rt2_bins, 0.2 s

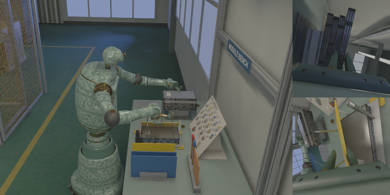R 484 -240 167, 26 64 -72, 0 -75 -67, 34. L 654 248 164, 34 -94 0, 0 0 100, 20. Base. Camera 387 -1964 1155, 0 90 -43, 100 1 2

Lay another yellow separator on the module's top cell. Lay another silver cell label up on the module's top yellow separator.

0 128 119 111 117 127 128 177 127 127 134 130 129 128 254 128 128 128
